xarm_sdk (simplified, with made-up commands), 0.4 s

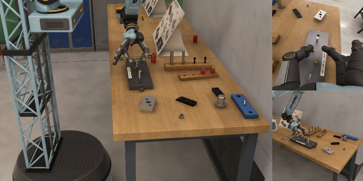R 481 -49 103, 16 -76 -64, -97 -25 5, 27, tips 0 -26 176, 30 113 167, 0 24 178, -30 113 166. Base. Camera 517 -1674 775, -2 88 -47, 100 2 -1
arm.set_servo_cartesian([480.9, -49.1, 103.3, 175.7, -50.4, -72.4])
arm.set_gripper_position(148)
arm.move_thumb(0.0, -26.0, 175.7)
arm.move_index(30.3, 112.9, 166.5)
arm.move_middle(0.0, 23.9, 178.2)
arm.move_ring(-30.3, 113.1, 165.7)
base.move(0.0, 0.0, 0.0)

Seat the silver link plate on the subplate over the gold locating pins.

arm.set_servo_cartesian([500.9, -150.3, 124.4, 176.1, -48.9, -81.0])
arm.set_gripper_position(341)
arm.move_thumb(0.0, -46.1, 175.7)
arm.move_index(30.3, 123.9, 157.5)
arm.move_middle(0.0, 41.7, 178.1)
arm.move_ring(-30.3, 123.9, 157.2)
